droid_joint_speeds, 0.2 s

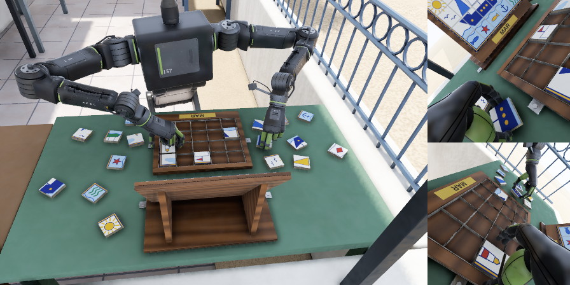R joints 105 56 -110 125 103 -46 -19, 361 -158 32, 0 0 -100, 16 99 0, 78, tips 15 0 124, 24 93 125, 6 94 126, -10 40 66, -21 39 60. L joints 75 76 -84 123 72 -48 22, 426 207 20, -1 0 -100, -86 51 1, 51, tips 15 -12 124, 24 -78 125, 6 -78 125, -10 -41 58, -21 -41 52. Torso joints 340. Base. Camera 1139 -234 793, -68 22 -70, 29 96 3

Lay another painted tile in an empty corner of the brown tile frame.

[-0.09, 0.21, 0.27, -0.45, 0.79, -0.53, -1.26, 0.17, 0.000, 0.000, 0.000, 0.000, 0.000, 0.000, 0.000, 0.000, 0.000, 0.000, 0.000, 0.000, 0.000, 0.000, 0.000, 0.14, -0.13, 0.13, 0.11, 0.46, -0.15, -0.57, 0.63, 0.000, 0.000, 0.000, 0.000, 0.000, 0.000, 0.000, 0.000, 0.000, 0.000, 0.000, 0.000, 0.000, 0.000, 0.000, 0.000, 0.000, 0.000, 0.00]
